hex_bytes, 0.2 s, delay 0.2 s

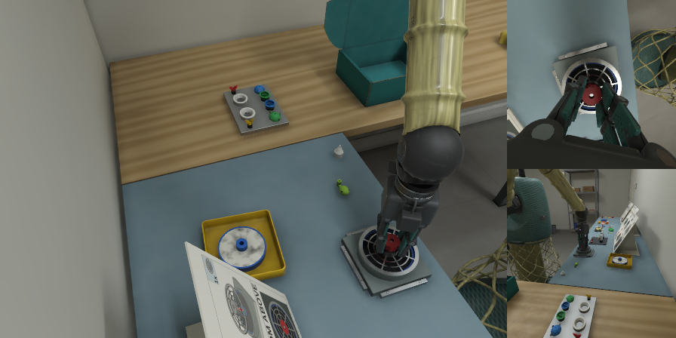R 248 621 398, 0 100 0, 97 0 -25, 27. Camera 696, -2 73 69, 100 3 0

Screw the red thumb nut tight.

8008008008017FFD68DBF
